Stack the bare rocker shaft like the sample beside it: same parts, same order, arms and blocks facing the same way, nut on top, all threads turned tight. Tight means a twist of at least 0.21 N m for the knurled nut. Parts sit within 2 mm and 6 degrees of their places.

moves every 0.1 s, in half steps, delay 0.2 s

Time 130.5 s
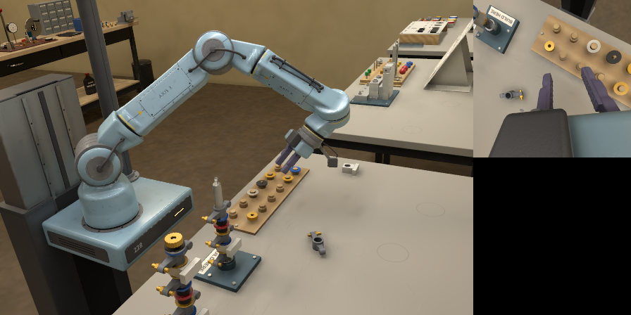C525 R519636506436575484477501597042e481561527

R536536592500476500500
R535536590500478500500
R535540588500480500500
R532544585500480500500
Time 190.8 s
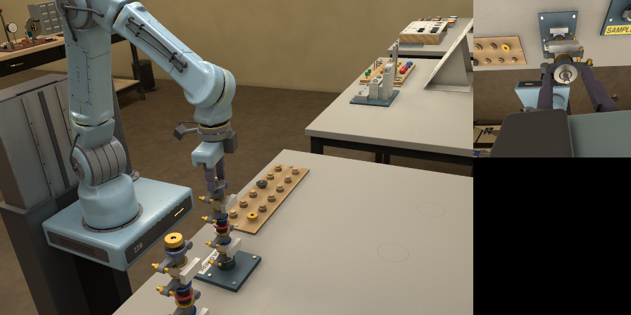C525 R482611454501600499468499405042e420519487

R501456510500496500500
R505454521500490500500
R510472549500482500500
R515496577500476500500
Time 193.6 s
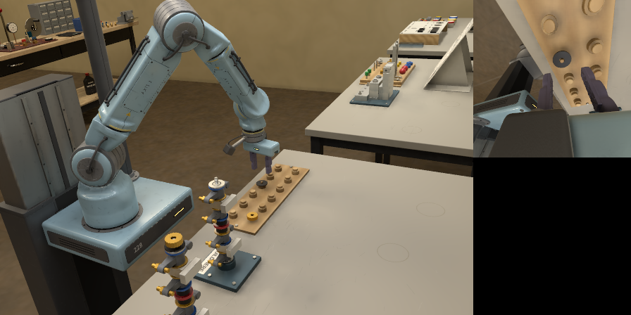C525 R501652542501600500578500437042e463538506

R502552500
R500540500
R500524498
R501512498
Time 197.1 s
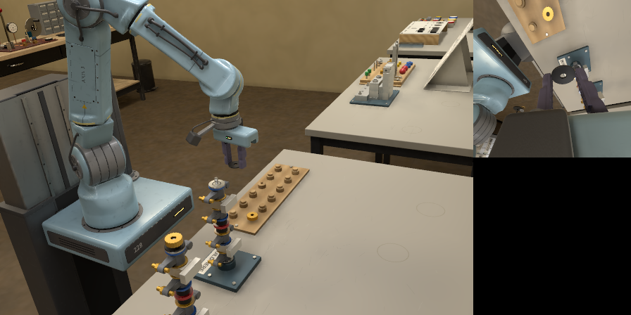C525 R486616483501600499578499437033e420519490

R474456407
R475470409
R478488421
R483506442
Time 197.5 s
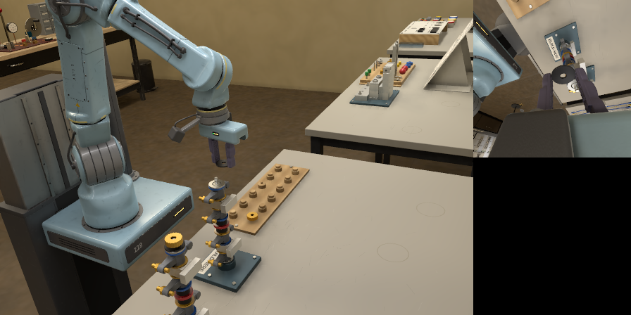C525 R480606463501600499578499437033e414518492

R493508471
R498504490
hold
hold
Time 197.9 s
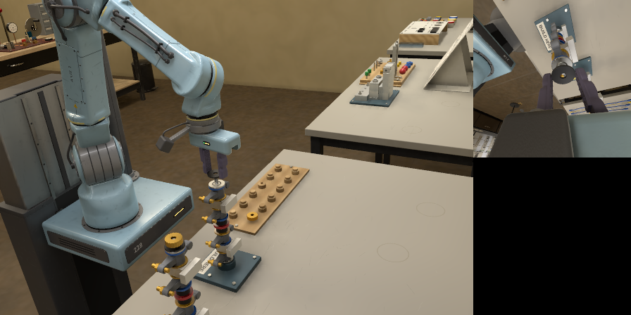C525 R477606452500600499578499437033e414518488

R500504500
R500510502
R500514502
R500512500
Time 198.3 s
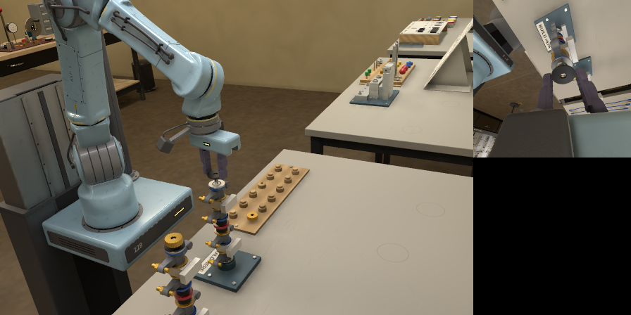C525 R477607452500600499578499437033e414518487

R500508500
hold
R500500500
R500498500500500500490
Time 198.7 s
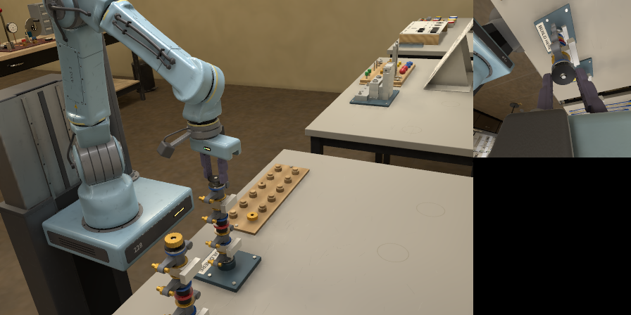C525 R477609452500600499578499437033e414519486

R500500500500500500490
R500506500500500500490
R500510500
R500508500
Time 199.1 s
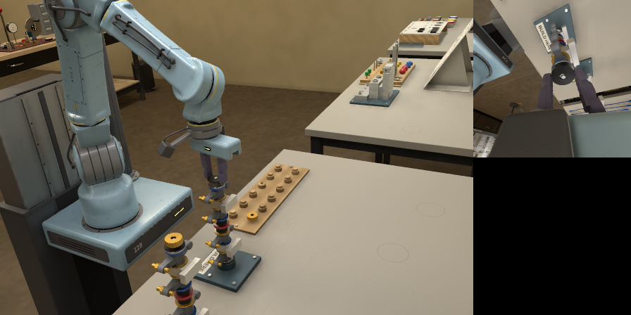C525 R477609452501600499578499437032e414519486

R498506500500500500510
hold
R497500503
hold
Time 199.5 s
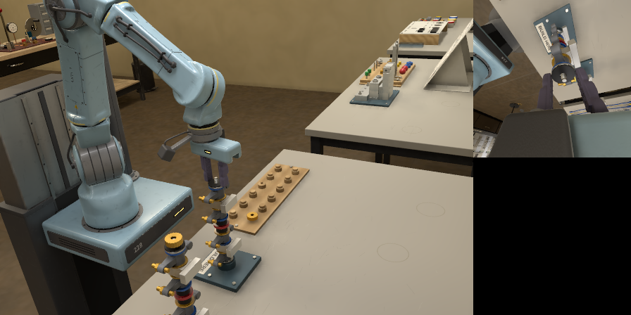C525 R477611452500600499578499437038e415519485

hold
hold
R500484500
R500470502
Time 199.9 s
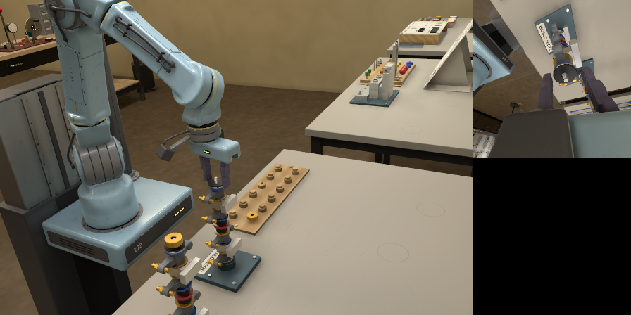C525 R477611453500600499578499437042e415519486

R502462510500498500500
R507464521500496500495
R516486547500490500500
R524516570500486500500
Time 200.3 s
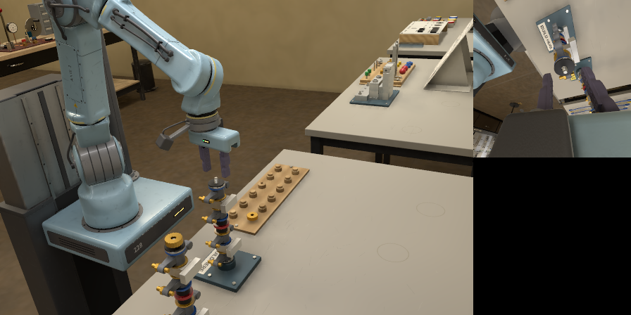C525 R477604454501600499578499438042e413518489

R524546572500482500500
R521564567500480500500
R518576562502478500500
R517578558500476500500e540516461
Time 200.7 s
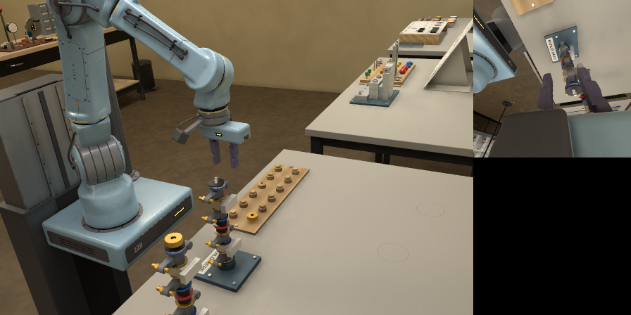C525 R482610468501600499585499447037e414518491

R517582558500476500500e551520458
R518580555500476500500
R521580557500476500500
R522580554500478498500
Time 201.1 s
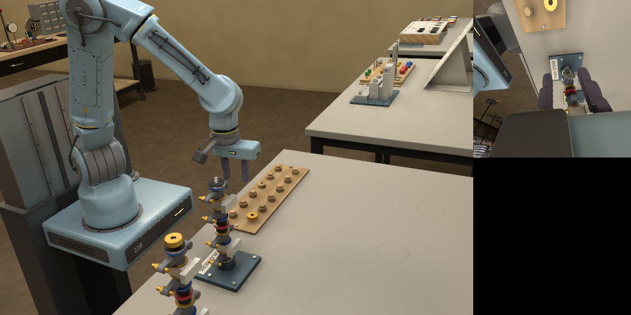C525 R486627481500600499593499463037e423521484

R522582552501480498500
R520578547502482500500
R515566535500486500500
R510548524500492498500
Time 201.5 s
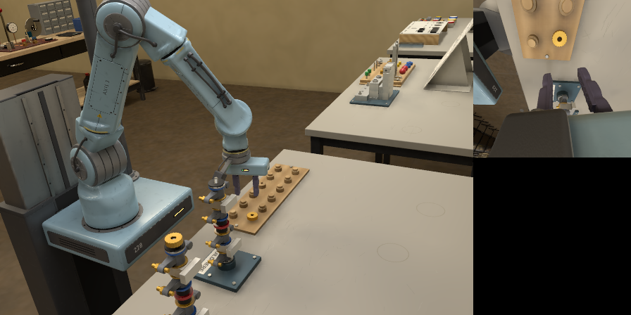C525 R491645493501600500598499479037e441528479

R503524512
R500506502
R500500500500500500500
hold
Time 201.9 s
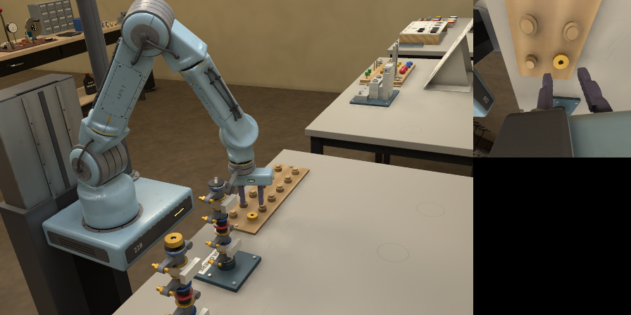C525 R493654497501600500599499484037e452534480

R500504500
R500524500
R502544500
R502548500
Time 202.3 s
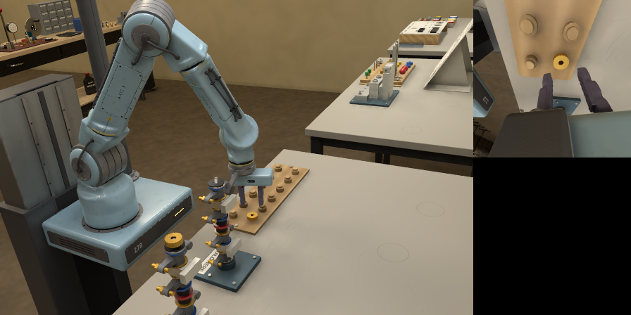C525 R493655497501600500599499484037e453534480

R500538498
R500524500
R504512499
R502504500
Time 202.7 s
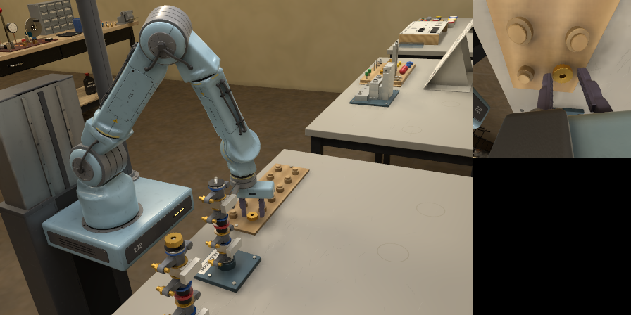C525 R493664497501600500599499484037e460539481

hold
R500500500
R500500500500500500483
hold
hold
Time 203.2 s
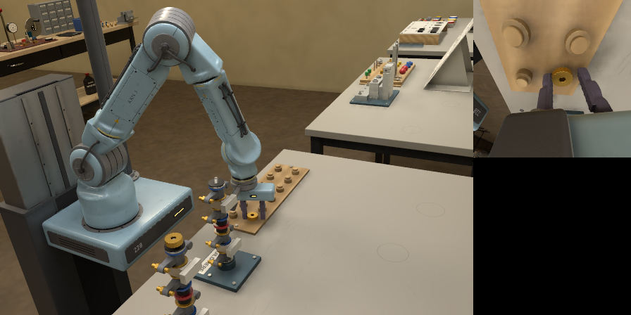C525 R493665497501600500599499484037e462540482

R502500500
hold
R500500500
hold
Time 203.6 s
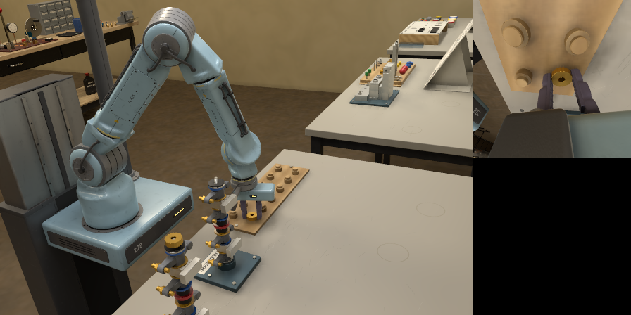C525 R493665497501600500599499484027e462541482

R500500500500500500490
R500500500
hold
hold
hold
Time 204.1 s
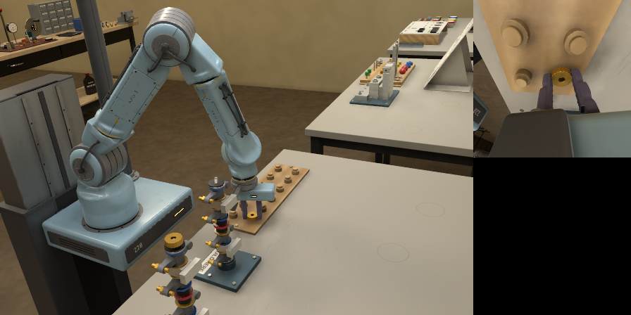C525 R493665497501600500599499484027e462541482

hold
R500484500
R498466499
R492442494
R487426489
R478412479
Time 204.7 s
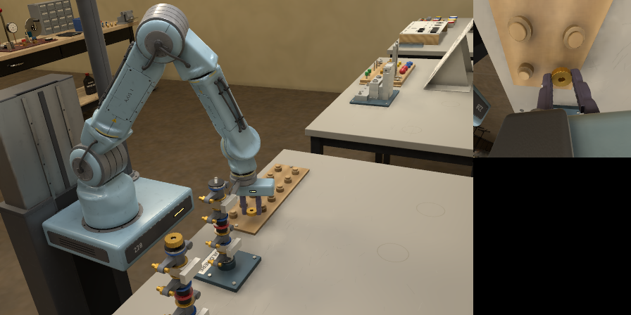C525 R493660497501600500599499484027e459538481

R472412470
R469410460
R470412456
R477414450
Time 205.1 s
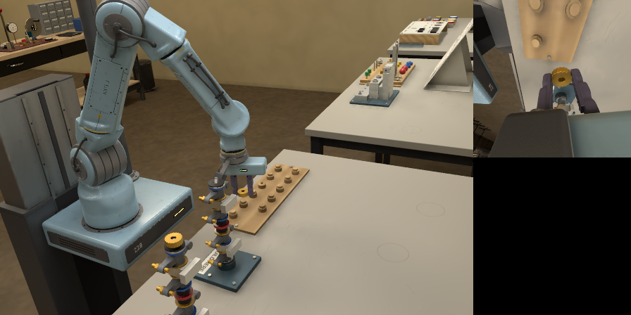C525 R488641491501600500599499484027e441528479

R484416444
R489422439
R490426435
R490428426
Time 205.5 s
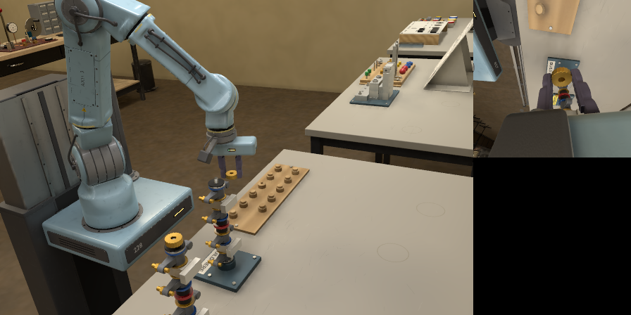C525 R483623480501600500599499484027e421520484

R487434425
R486446419
R485462417
R486484427
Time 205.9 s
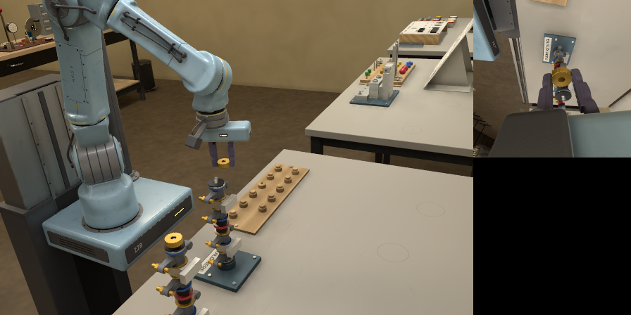C525 R480608464501600500599499484027e413518489

R486502446
R491506473
R498502490498500500500
hold
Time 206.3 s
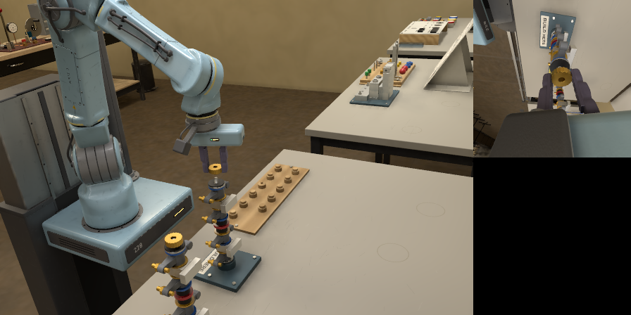C525 R477605451501600500599499484027e412519485

hold
R500508500
R500514502
R500516502
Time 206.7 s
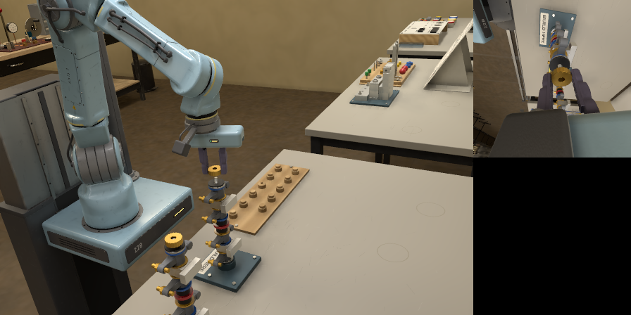C525 R477605450500600499599499484027e412519485

R500514500
hold
hold
hold
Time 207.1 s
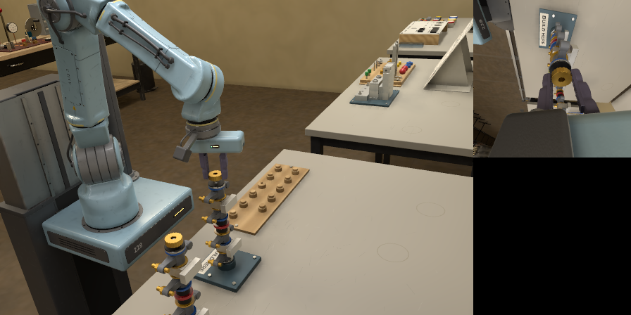C525 R477608450500600499599500484027e413519483

R501500504500532500500
R502502510500566500500
R505502511500586500500
R507502511500594500500
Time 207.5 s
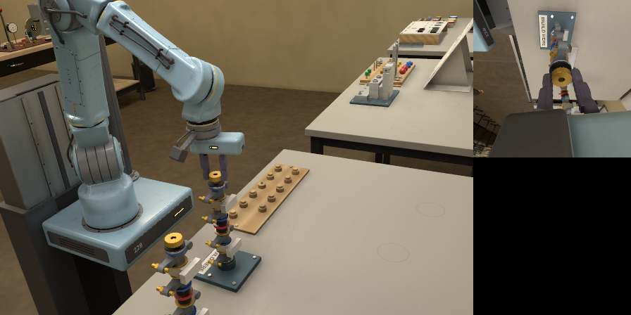C525 R477608451500600499595499468027e413519483

R509502510500596500500
R510502508500596500500
R510502508500596500500
R512502505500596500500
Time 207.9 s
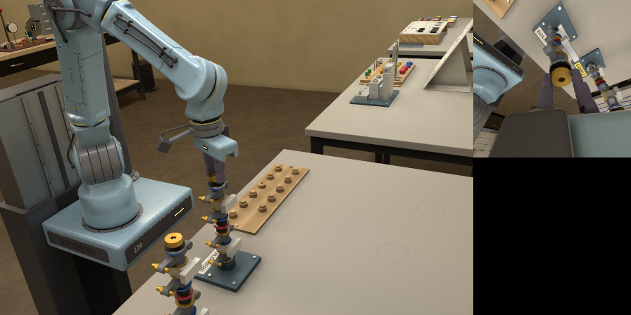C525 R479608453500600499551499414027e414519485

R513502503500598500500
R513502501500598498500
R512502499500598498500
R512502497502598500500
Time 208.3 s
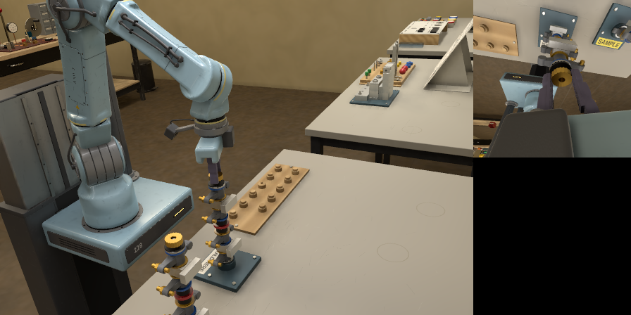C525 R481608453500600499481499402027e417519486

R511502495502600500500e508504490
R509502494500600500500
R508502492502602500500
R506502492502590500500
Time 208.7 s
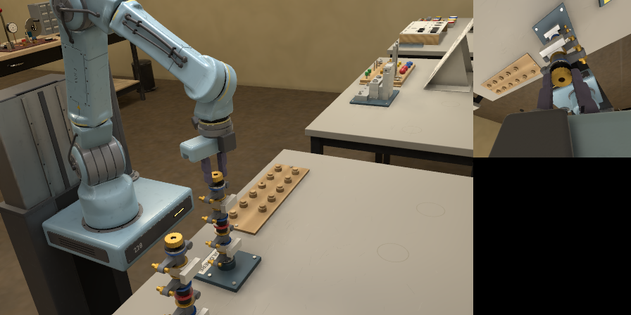C525 R483608452500600499419500441027e418520485

R503502495500564500500
R503502497500544498500
R501502498501536498500
R501502498502534500500
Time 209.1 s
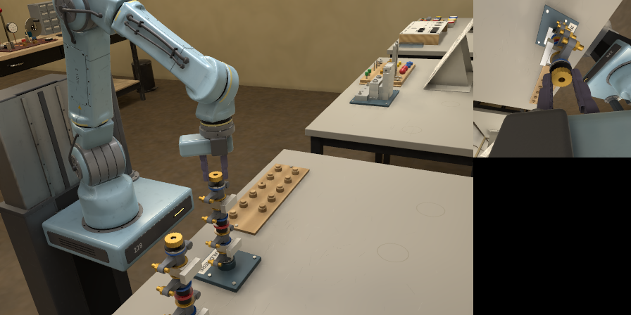C525 R484608450500600499400500495027e420520485

R501502498500536500500
R501502498500536498500
R501502498500534500500
R501502498500534500500
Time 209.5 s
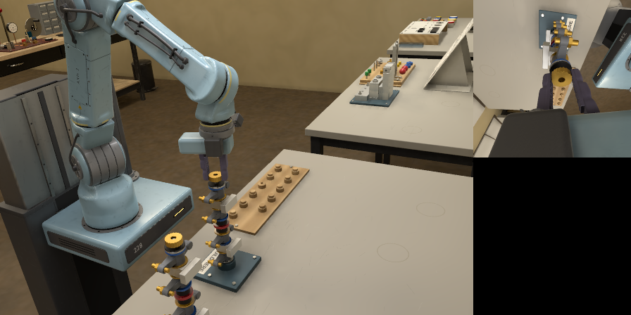C525 R484608449500600499402501522027e421520485

R501500498500534498500
R500500498501534498500
R499502496502536500500
R499502496500536500500
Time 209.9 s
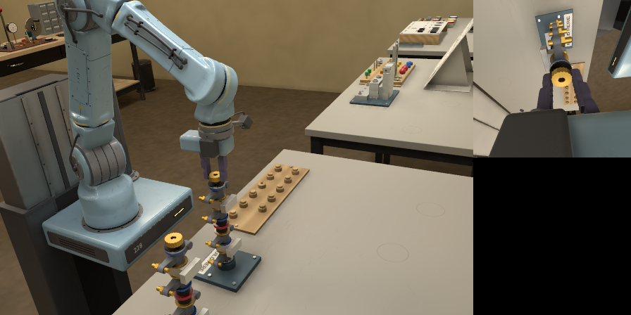C525 R483608448500600499411501546027e421520485

R499500496500552498500
R494502493500582500500
R492502494500600500500
R490500494500604498500
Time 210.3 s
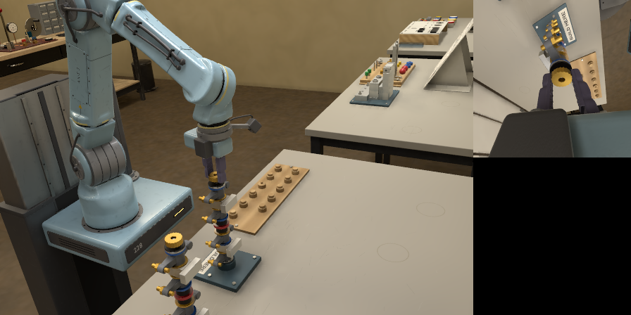C525 R483608447501600499434501575027e421520486

R489500497500606498500
R487500499500606500500
R490500501500592500500
R494500501500558500500
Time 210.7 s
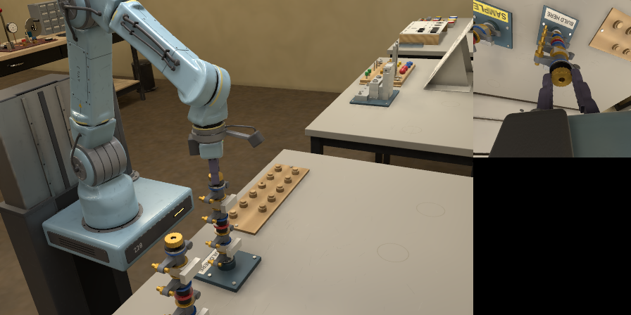C525 R480608446501600499506501600027e421520487

R498500500500528500500
R498500500500518500500
R498500500500516500500
R498500500500514500500
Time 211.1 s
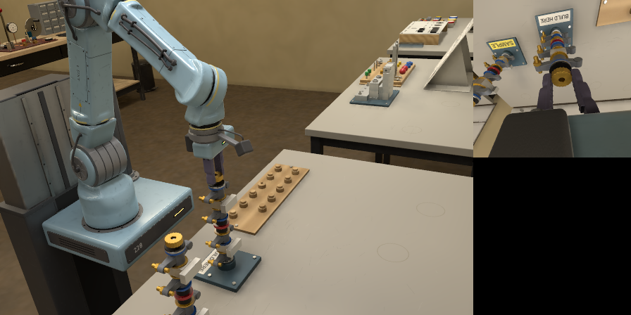C525 R479608447501600499544500590027e421519489

R500500500500512500500
R500500500
hold
hold
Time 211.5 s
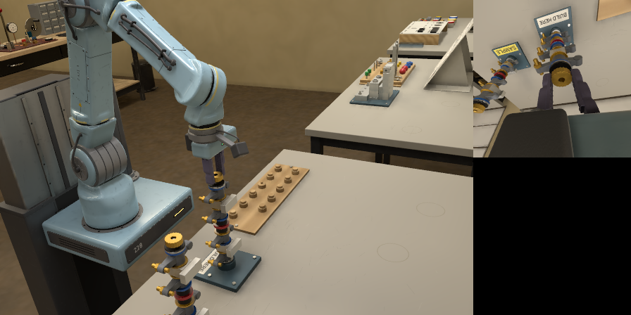C525 R479608447501600499553500585027e420519489

R500502500500502500510
hold
R500500500500500500500
hold
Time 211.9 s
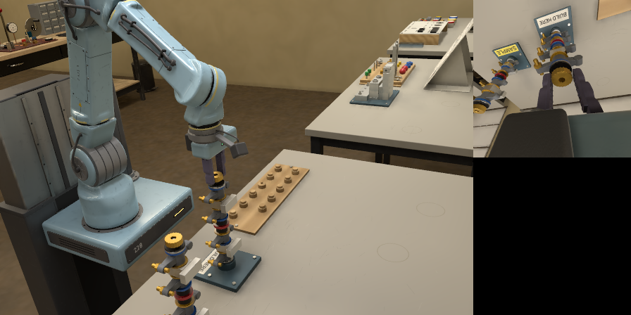C525 R479608447501600499554500584035e420519489

R502500500500490500500
R503500495500462500500
R506500492500432500500e500502485
R511500493500414500500
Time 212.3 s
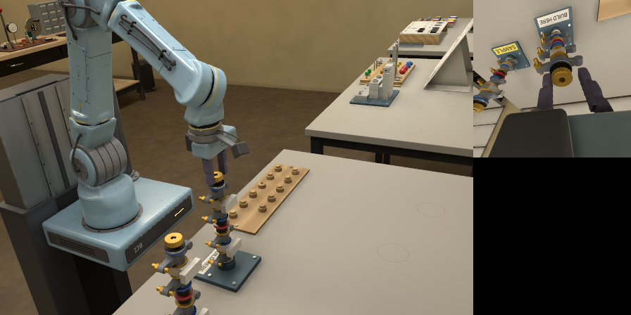C525 R479608446501600499547500588037e420519489

R514500497500404500500
R517500502500396500500
R516500506500392500500
R514500507500394500500
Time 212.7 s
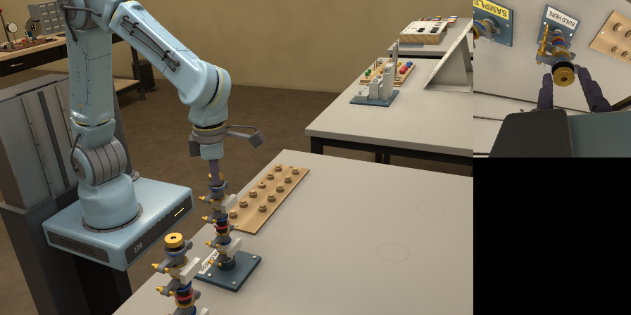C525 R481608445501600499482501598037e421520486

R513500509500394500500
R509502512500394500500
R506500515500392500500
R504500516500394500500
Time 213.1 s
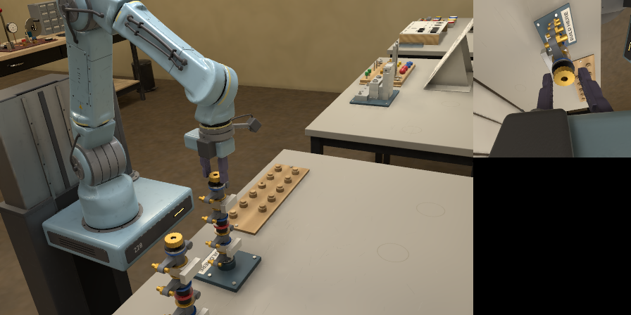C525 R484608447501600499416501555037e422520485

R502500516500392500500
R498500515500396500500
R493500514498398500500
R491500513498398500500e485498498
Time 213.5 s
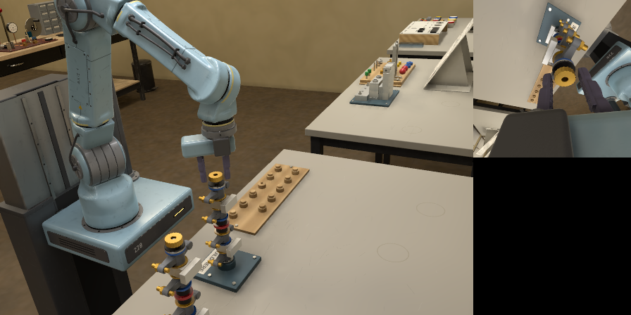C525 R485608451501600500402501478037e421520484

R490500511500400500500
R487500507500400500500
R487500507500402500500
R487498505500402500500
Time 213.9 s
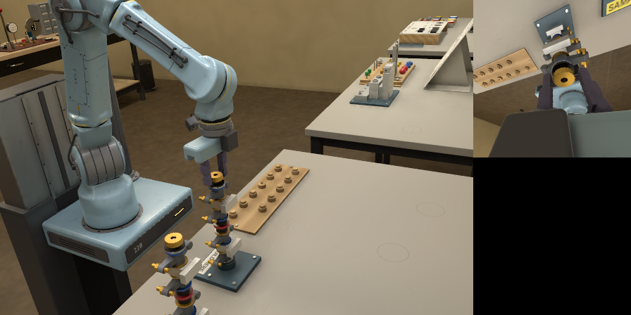C525 R483609453501600499446500416037e418520484

R486500501500402500500
R485500500500404500500
R484500496500404500500
R486500493500402500500
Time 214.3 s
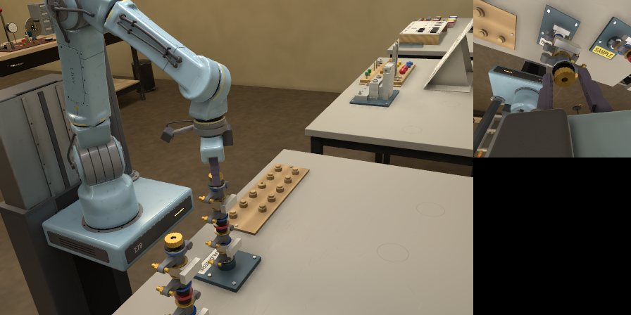C525 R480609454501600499516499401037e415519485

R489500490500404500500
R491500490500402500500
R493500487500402500500
R495500487500402500500
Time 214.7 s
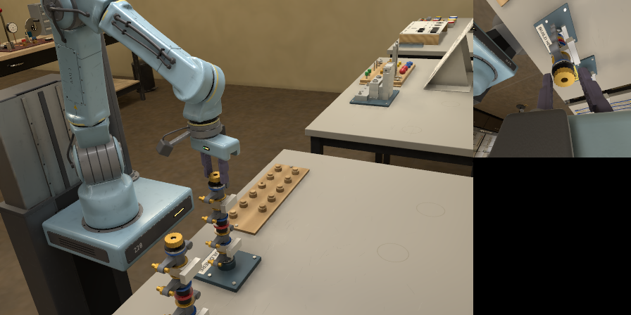C525 R477609452500600499578499438037e414519485

R498500484500402500500
R500500484500400500500
R503500489500420500500e495504479
R505500495500444500483
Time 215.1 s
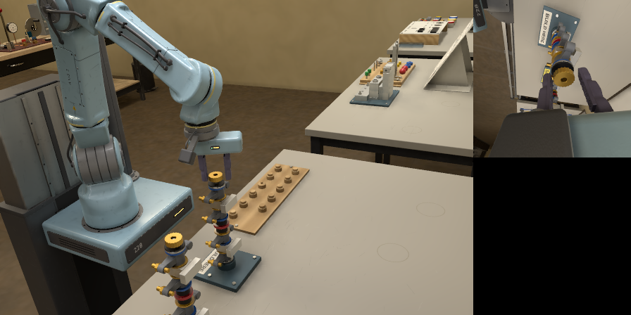C525 R476609449500600499600500508037e413519483

R503500497500468500500
R504500501
hold
hold
